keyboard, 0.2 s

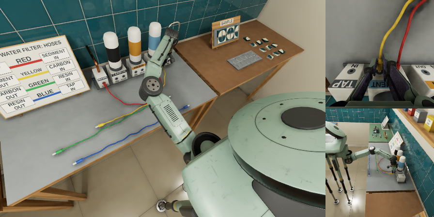R 73 707 816, -9 99 14, -83 0 -55, 14. Base. Camera 1616, 9 83 55, 99 -11 0

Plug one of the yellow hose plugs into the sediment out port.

> a2 w5 x14
